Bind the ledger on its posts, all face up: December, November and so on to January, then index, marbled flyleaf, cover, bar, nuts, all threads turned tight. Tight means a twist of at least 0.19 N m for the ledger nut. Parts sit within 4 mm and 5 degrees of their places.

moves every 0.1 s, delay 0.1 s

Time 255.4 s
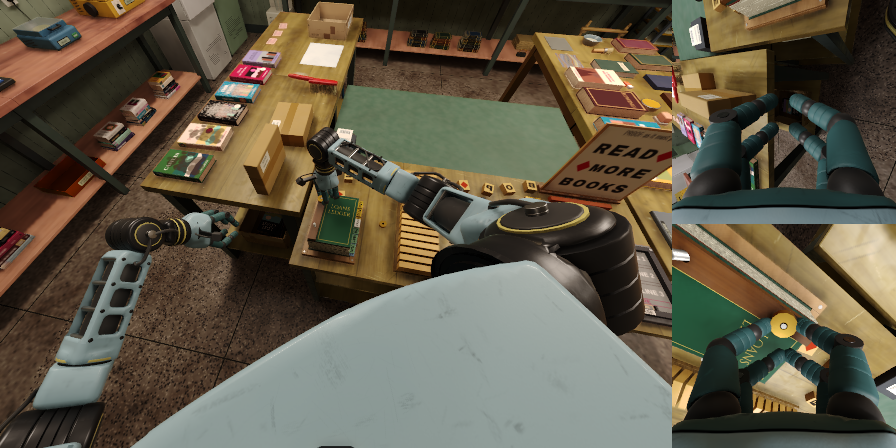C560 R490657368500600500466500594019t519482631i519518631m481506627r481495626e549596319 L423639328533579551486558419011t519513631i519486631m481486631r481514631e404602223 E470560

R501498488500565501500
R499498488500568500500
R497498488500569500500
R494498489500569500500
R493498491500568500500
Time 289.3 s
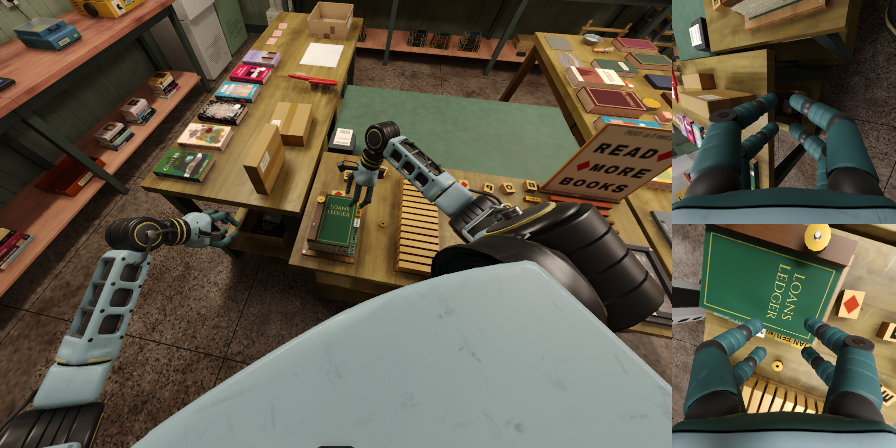C560 R516649361476596483479512597041t518471631i519529632m481528631r481471631e574599308 L423638328533579551486558419011t519513631i519486631m481486631r481514631e403602223 E470560

R546499486508435502500
R543500486508435503500
R538503488507435503500
R532505490506435504500
R525507493506435504500
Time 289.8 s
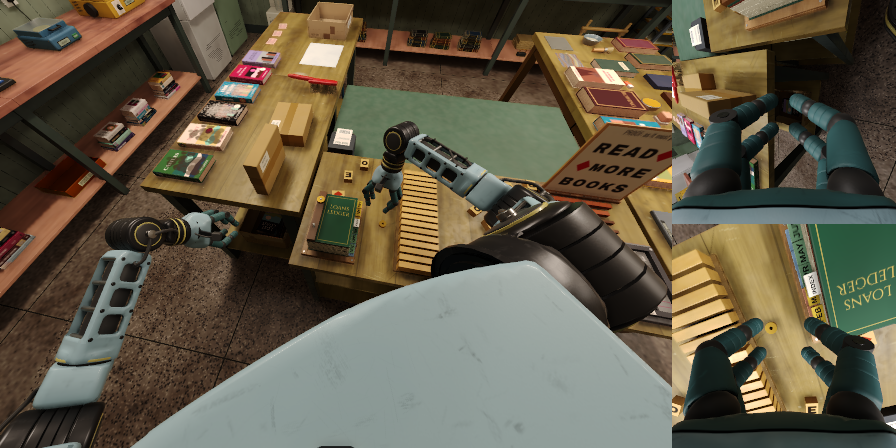C560 R535649356491598480409500541041t518471631i519529632m481528631r481471631e587590307 L423638328533579551486557419011t519513631i519486631m481486631r481514631e403602223 E470560

R518510495507435503500
R508514498508436503500
R499519501509436503500
R491524503510438504500
R488528505510441505500
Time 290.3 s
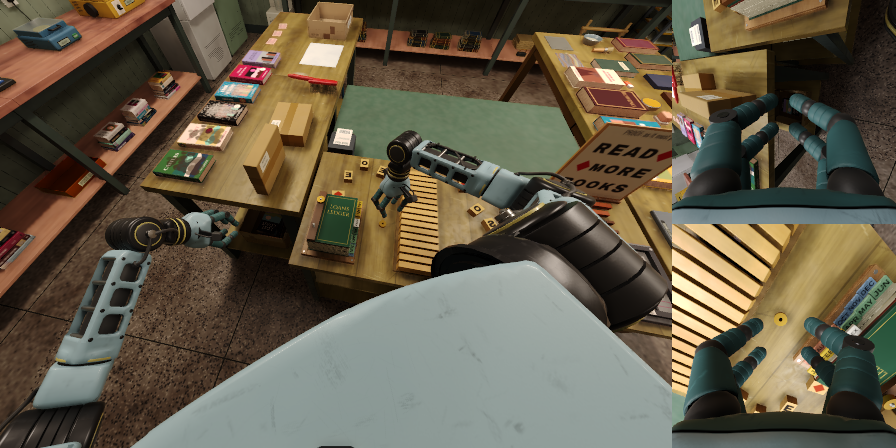C560 R542654355502599488413496451041t518471631i519529632m481528631r481471631e592584307 L423638328533579551486557419011t519513631i519486631m481486631r481514631e403602223 E470560

R488530504508451505500
R492529503506465504500
R495524501504479503500
R497515500502489502500
hold
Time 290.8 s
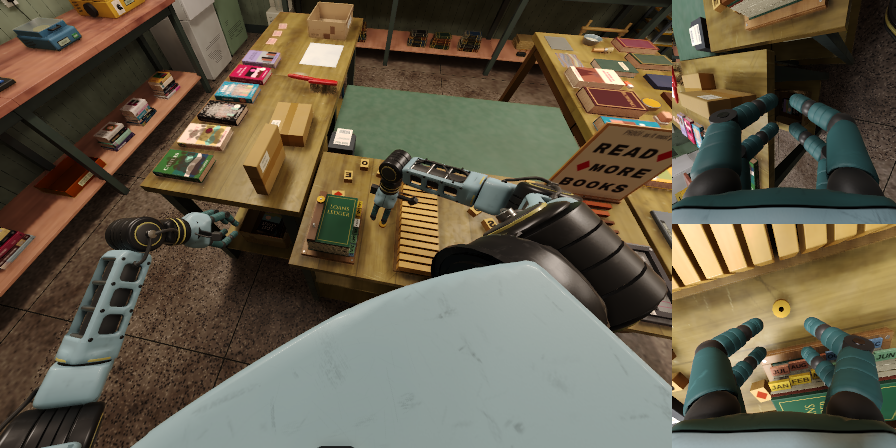C560 R538666357500600499461499408041t518471631i519529632m481528631r481471631e590587307 L423638328533579551486557419011t519513631i519486631m481486631r481514631e403602223 E470560

hold
R500500499501500500500
hold
hold
R500499498
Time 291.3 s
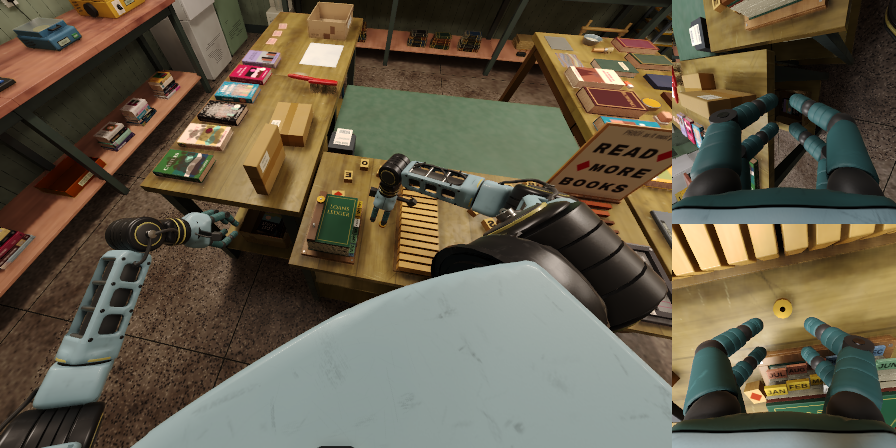C560 R537668358500600500465500406041t518471631i519529632m481528631r481471631e589588307 L423638328533579551486557419011t519513631i519486631m481486631r481514631e403602223 E470560

R500500499500501500500
R500504500500505500500
R500510501500509500500
R501517502500513500500
R501522503500513499500
R501523502500510499500
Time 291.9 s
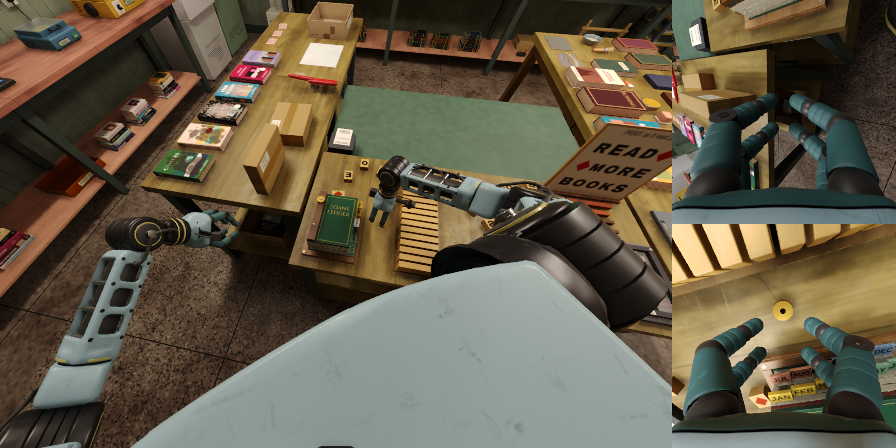C560 R537671358500600500457500410041t518471631i519529632m481528631r481471631e588589307 L423638328533579551486557419011t519513631i519486631m481486631r481514631e403602223 E470560

R500522501500506500500
R500518499
R500514499
R500509499
R500505499
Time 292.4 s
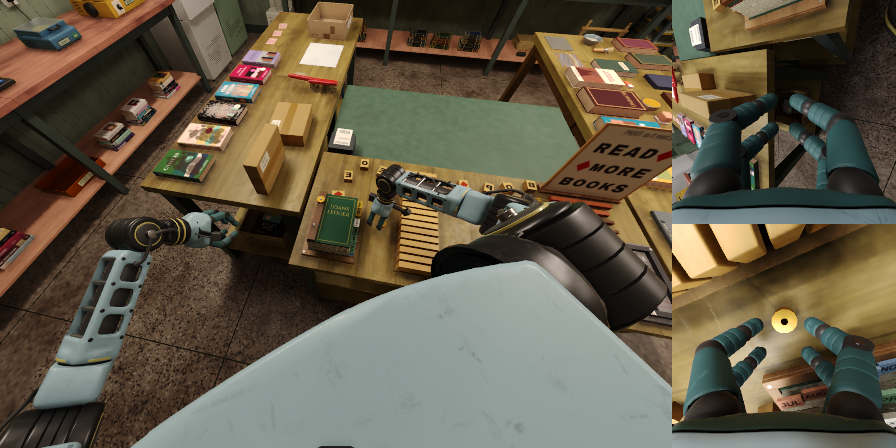C560 R538680359500600500449500414041t518471631i519529632m481528631r481471631e584594306 L423638328533579551486557419011t519513631i519486631m481486631r481514631e403602223 E470560

hold
hold
hold
R500500498t500507500i500492499m500494500r500507500
R501500498t500512500i500487499m500489500r500512500
Rt500512500i500487499m500489500r500512500
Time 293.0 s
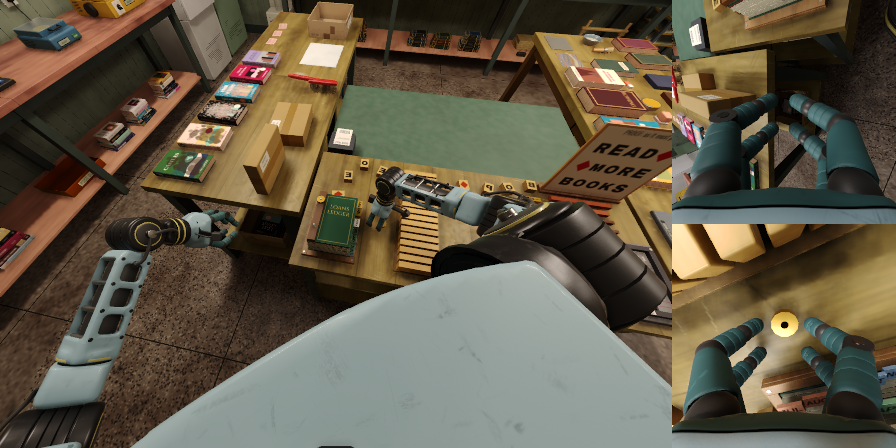C560 R538682359500600500449500414039t518472631i519528632m481528631r481472631e583595306 L423638328533579551486557419011t519513631i519486631m481486631r481514631e403602223 E470560

R501498499t500505500i500496500
R500493499t500502499i500495499m500497499r500504499
R499485498t500506497i500488496m500493497r500508497
R496472497500498500500t500510496i500483493m500488495r500512494
R491459495500495500500m500490496
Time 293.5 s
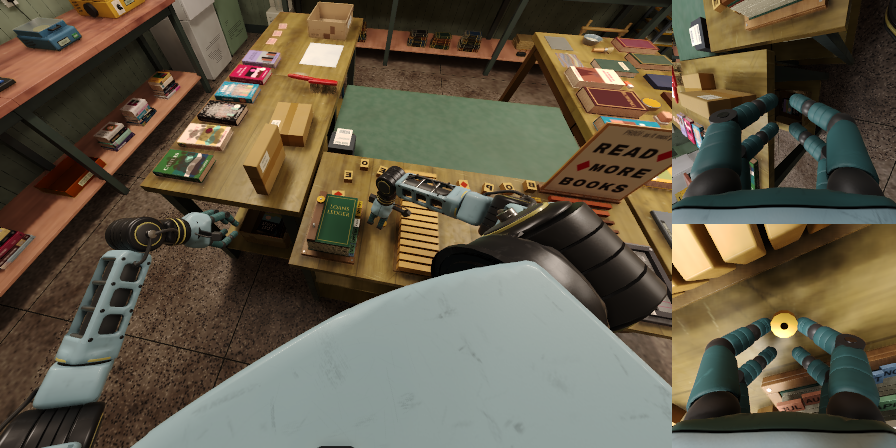C560 R538680359500600500449500414022t518481631i519519631m481516630r481485630e584594306 L423638328533579551486557419011t519513631i519486631m481486631r481514631e403602223 E470560

R480448492499488500500t500511497i500483494m500491497r500508497
R468444487498481501500
R455446482498474501500m500497499
R446453477499468501500t500511496
R440460474500463501500
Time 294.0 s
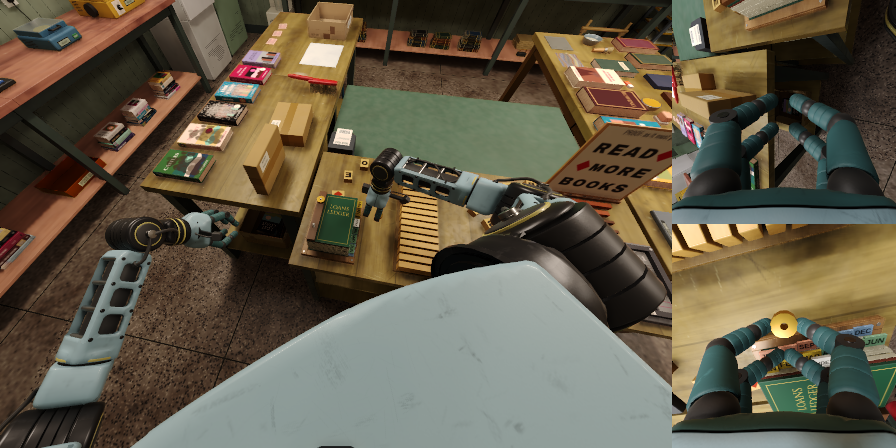C560 R529661355499600499466499406021t518482631i519519631m481507627r481494627e587588309 L423638328533579551486557419011t519513631i519486631m481486631r481514631e403602223 E470560

R437465472502460501500
R435469471503457502500
R434474470504454503500
R433479470503451503500
R433486470502448502500
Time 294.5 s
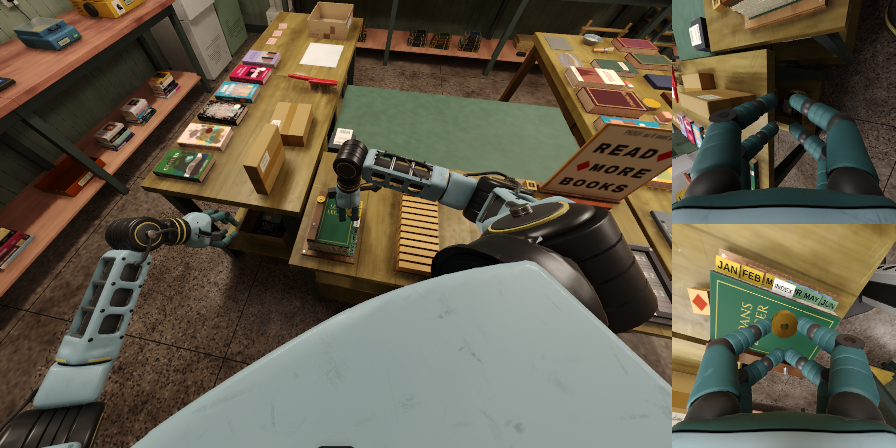C560 R503646345498600501523502403021t518482630i519519631m481507627r481494627e575591315 L423638328533579551486557419011t519513631i519486631m481486631r481514631e403602223 E470560

R438498472500447499500
R445510476499449497500i500482493
R462519483499462496500
R477521489500476498500
R491517494500489499500
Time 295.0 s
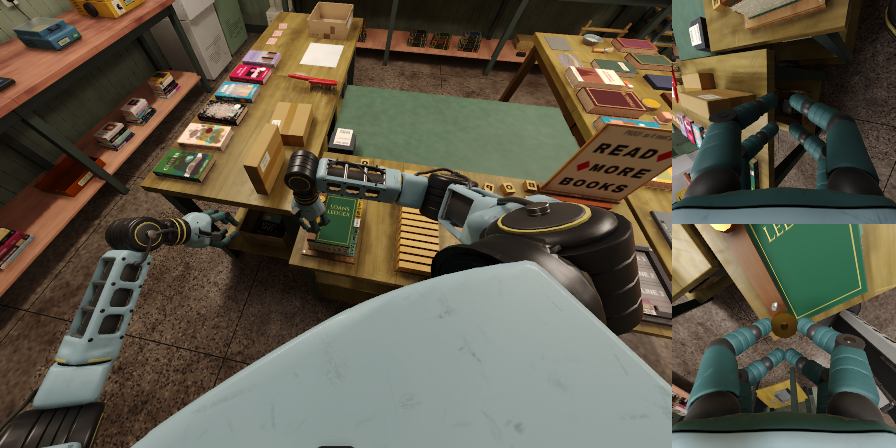C560 R478646334499600500582500442021t518482630i519519631m481507627r481494627e554594320 L423638328533579551486557419011t519513631i519486631m481486631r481514631e404602223 E470560

R498510497
hold
hold
hold
hold
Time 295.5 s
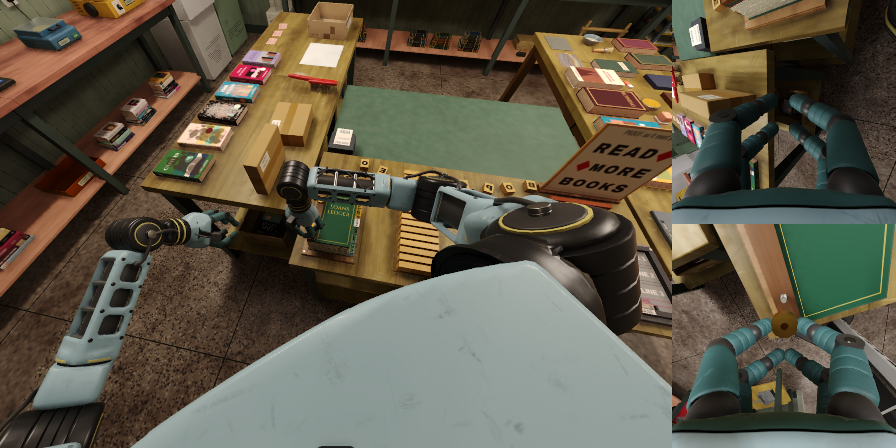C560 R476651333500600500587499451021t518482630i519519631m481507627r481494627e551595320 L423638328533579551486558419011t519513631i519486631m481486631r481514631e403602223 E470560

hold
Re500488509
Re500478517
Re500470522
Re499469521
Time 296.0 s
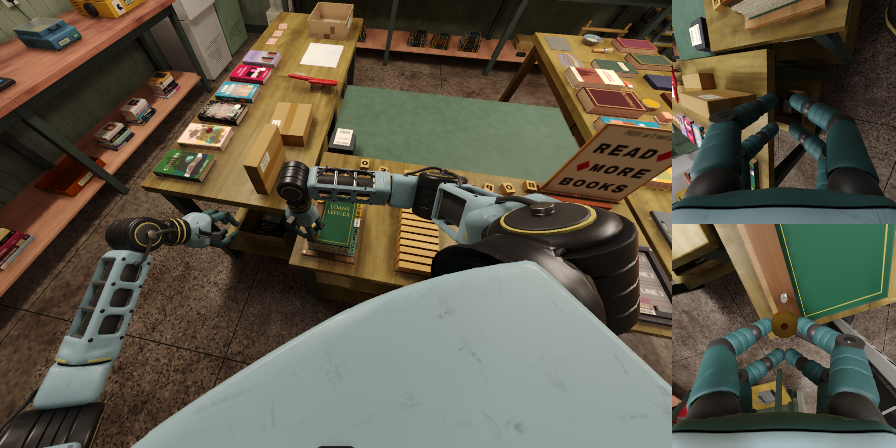C560 R476651333500600500587500450021t518482630i519519631m481507627r481494627e551592322 L423639328533579551486558419011t519513631i519486631m481486631r481514631e403602223 E470560

Re498475516
hold
hold
hold
hold
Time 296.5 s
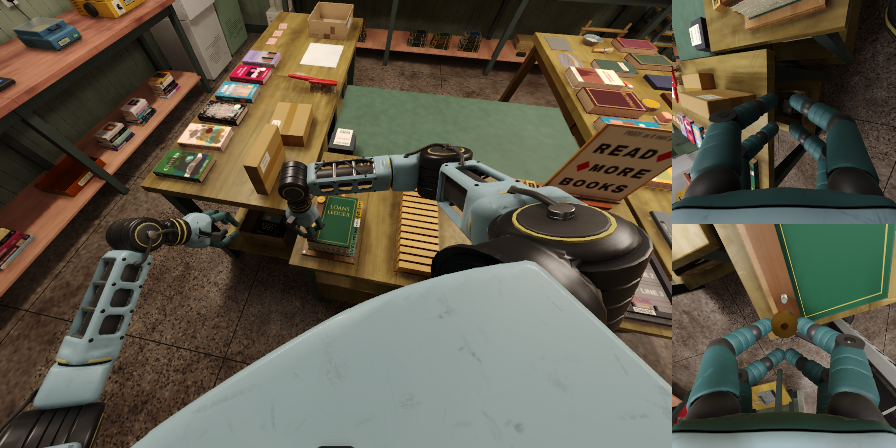C560 R476651333500600500587500450021t518482630i519519631m481507627r481494627e551584328 L423639328533579551486558419011t519513631i519486631m481486631r481514631e404602223 E470560

R501500500
R502500502
R503500504
R504500505
R504500505
R504500505501500501500
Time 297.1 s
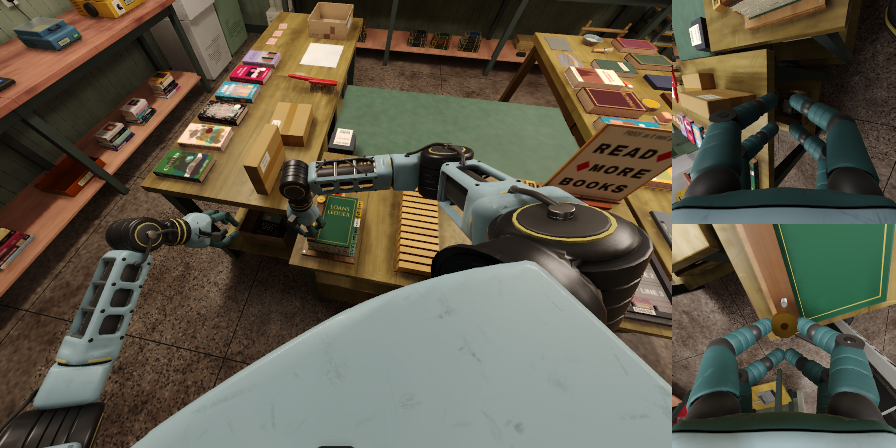C560 R476651334500600500587499450021t518482630i519519631m481507627r481494627e552583328 L423639328533579551486558419011t519513631i519486631m481486631r481514631e403602223 E470560

R504501505
R504501505
R504502504
R503503503
R502505501
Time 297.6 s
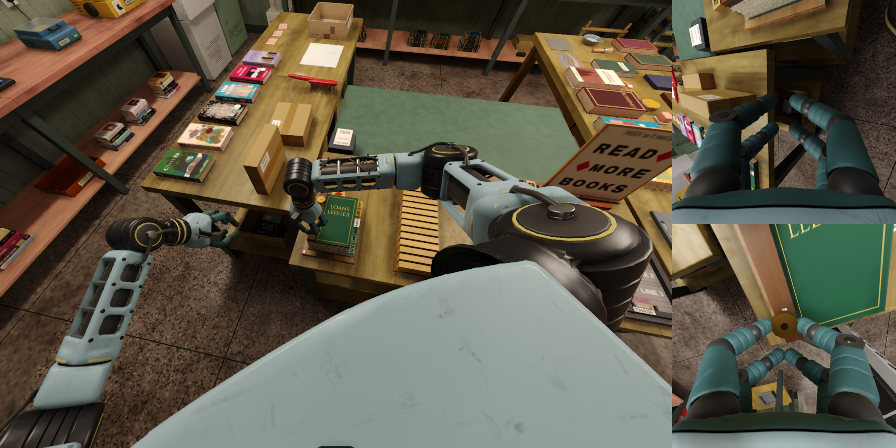C560 R478652337500600500587501450021t518482630i519519631m481507627r481494627e553583328 L423639328533579551486558419011t519513631i519486631m481486631r481514631e403602223 E470560

R501506500
R500506499
R500506499t500509497i500481492
R500507499
R501507499
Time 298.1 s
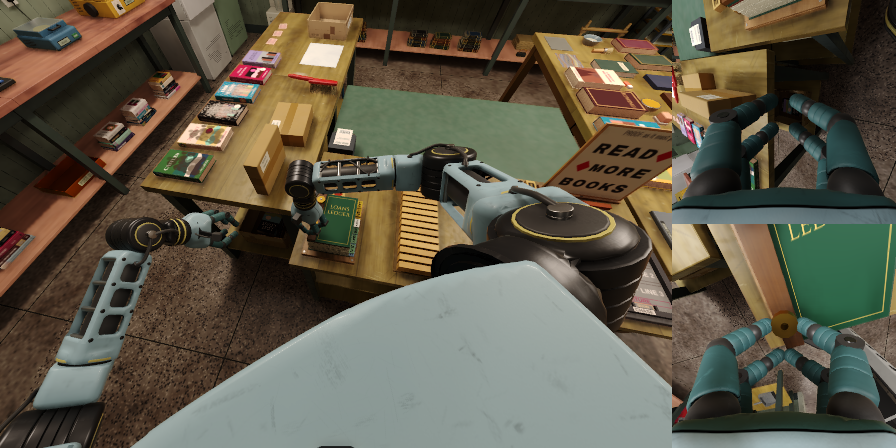C560 R478655337500600500587500450021t518482631i519519631m481507627r481494627e553584327 L423639328533579551486558419011t519513631i519486631m481486631r481514631e403602223 E470560

R500506499
hold
R500501499
hold
hold
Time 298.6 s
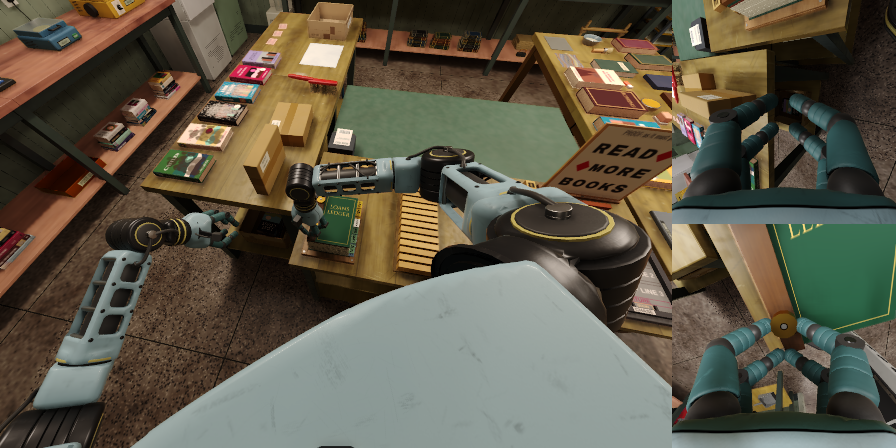C560 R478657337500600500587500450021t518482631i519518631m481507627r481494627e552585327 L423639328533579551486558419011t519513631i519486631m481486631r481514631e403602223 E470560

R500500499500501500500t500513496i500479491m500494497r500506497
R499500500500504500500t500519492i500470485m500486492r500514492
R498500500500513500500i500469484m500485492r500515492
R497500501500524500500t500520492i500468484m500484492r500515492
R495500503500539500500
R494500505500551500500
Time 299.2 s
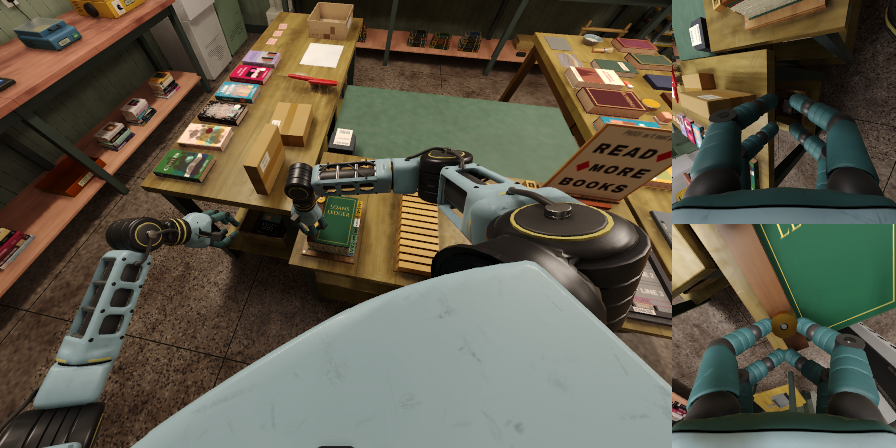C560 R477657338500600500577500436020t518482630i519518631m481506626r481495626e552585327 L423639328533579551486558419011t519513631i519486631m481486631r481514631e403602223 E470560

R494499507500562501500
R496499509500569501500
R498499510500572501500
R500500510500574500500
R502500510500574500500
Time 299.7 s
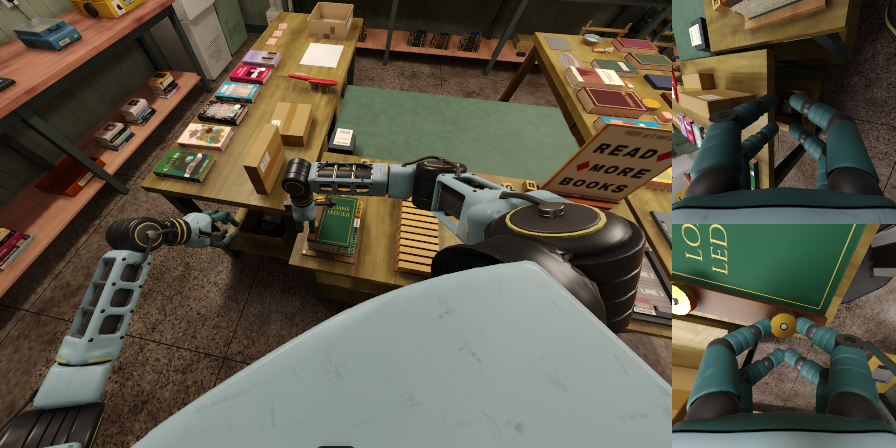C560 R476657341500600500496500400019t518482631i519518631m481506627r481495626e550589324 L423639328533579551486557419011t519513631i519486631m481486631r481514631e403602223 E470560

R504500509500574500500
R506499508501574500500
R508499506500574500500
R509500504500574500500e505509492
R510500502500574500500
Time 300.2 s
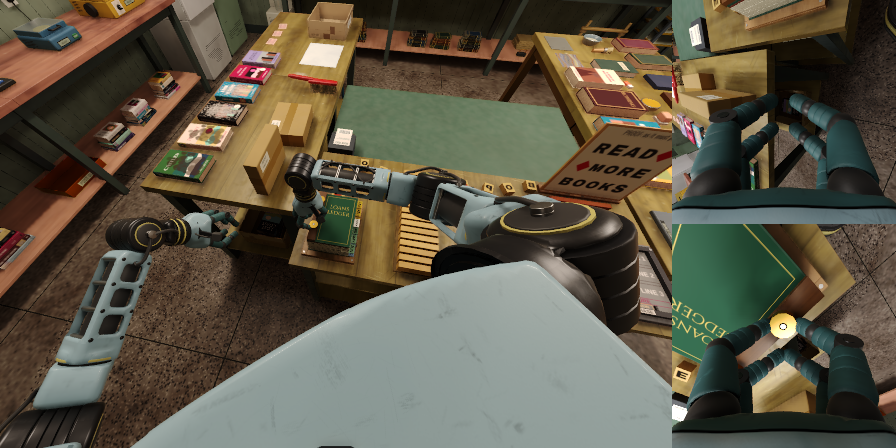C560 R478657345500600500410500456019t518482631i519517631m481506627r481495626e550594321 L423639328533579551486557419011t519513631i519486631m481486631r481514631e403602223 E470560

R511499500501574500500
R511499497501574500500
R510499495500574501500
R509499493500574501500
R507500491500574501500
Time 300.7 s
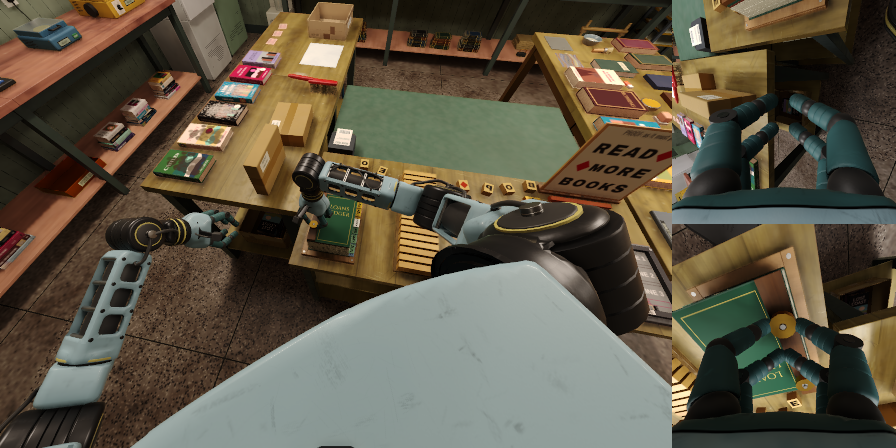C560 R483657345500600500418500557019t518481631i519517631m481506627r481495626e553599316 L423639328533579551486557419011t519513631i519486631m481486631r481514631e403602223 E470560

R505499489500574500500
R503499488500574500500
R501499488500574500500
R498499487500574500500
R496499488500574500500
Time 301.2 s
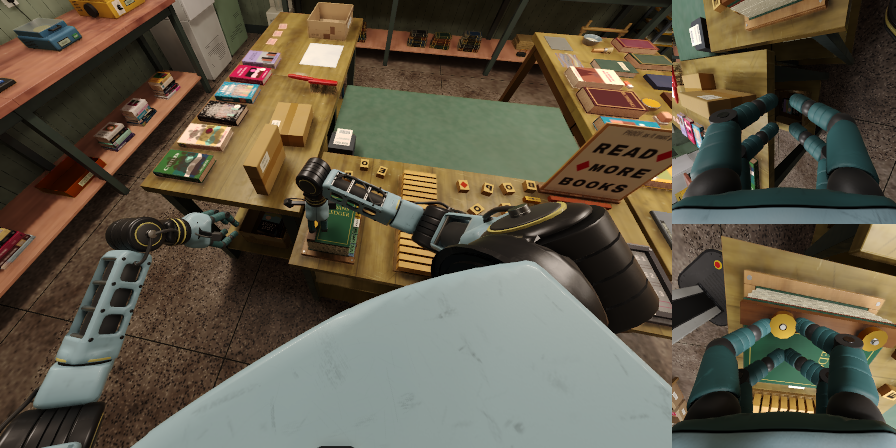C560 R485657341499600500510500599019t518481631i519517631m481506627r481495626e553606307 L423639328533579551486557419011t519513631i519486631m481486631r481514631e403602223 E470560

R494499489500574500500
R491499490500574500500e478514474
R490499492501574500500t501521491i499470484m500485491r500515491e475511475
R489499494501572500500i499469483
R490499496500563500500i499469483
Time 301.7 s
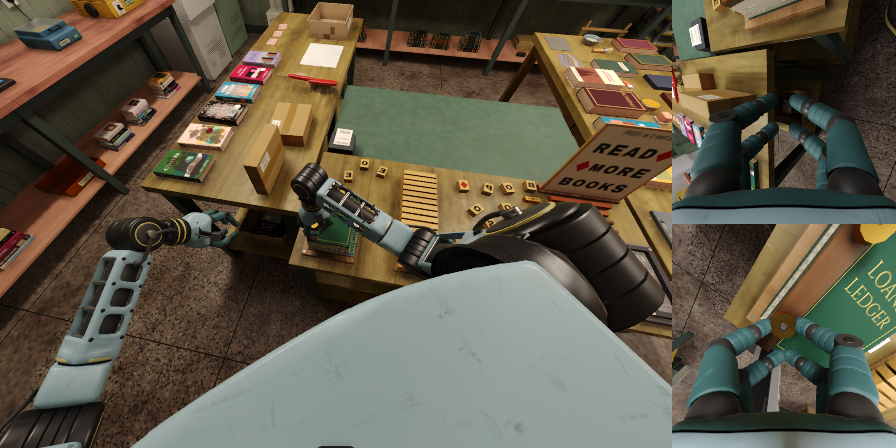C560 R482657337500600500592500539019t518482631i519517631m481506627r481495626e546613296 L423639328533579551486557419011t519513631i519486631m481486631r481514631e403603224 E470560

R491499498500552500500i499469483
R493499499500537500500i499469483
R496499500501523500500i499469483
R498499499501512500500i499469483
Ri499469483
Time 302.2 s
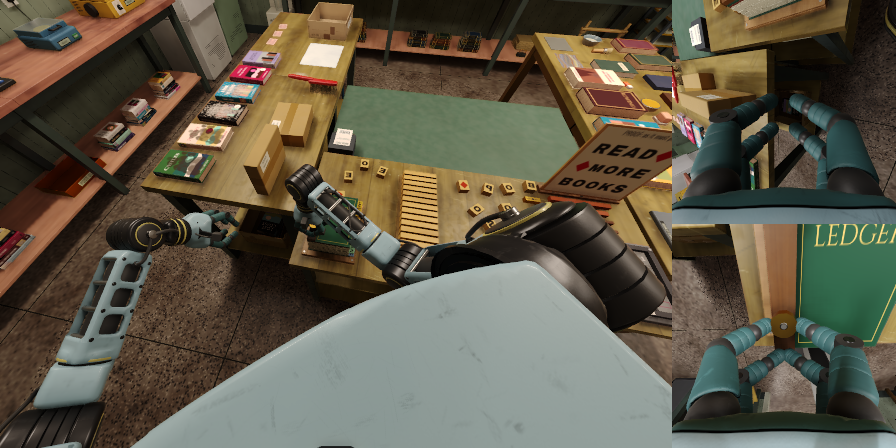C560 R480657337500600500597500477019t518482631i519518631m481506627r481495626e538615288 L423639328533579551486558419011t519513631i519486631m481486631r481514631e403602223 E470560

Ri499469483
Ri499469483
Ri499469483
Ri499469483
Rt500511496i499483493m500492496r500508496
Rt499500500i500499500m500499500r500499500
Rt500498500i500502500m500502500r500498500
Rt500496500i500504500m500504500r500496500
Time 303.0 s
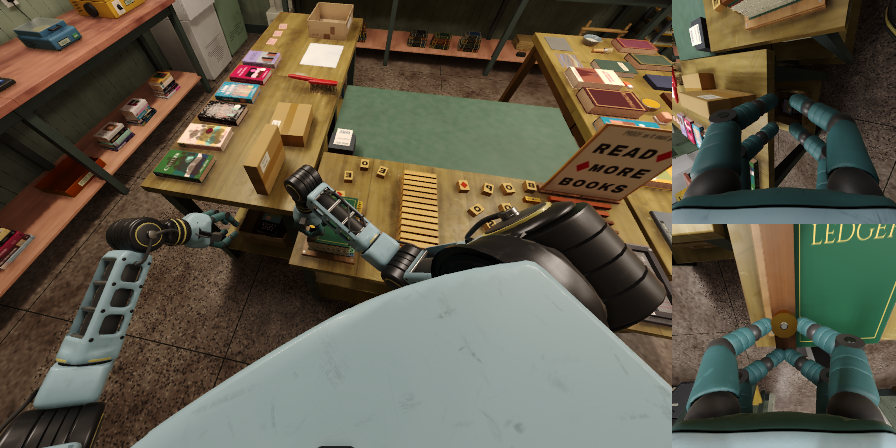C560 R479657337500600501597500475022t518481631i519520631m481506627r481493627e537615287 L423639328533579551486557419011t519513631i519486631m481486631r481514631e403602223 E470560

Rt501490500i500509500m500515502r500486502
Rt500489500i500511499m500517503r500483503
Rt500494500i500507500m500516503r500484503
R501500500i500502500m500511502r500489502
hold
